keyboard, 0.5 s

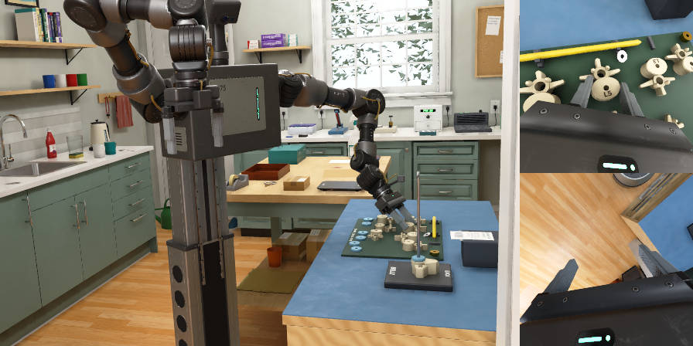R -143 147 1178, 0 100 0, 74 0 67, 110. L 480 542 1858, 53 71 -47, -67 0 -75, 47. Base. Camera 577, -1 18 98, 100 5 0

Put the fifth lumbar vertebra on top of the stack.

L> a1 r16 s1 x10
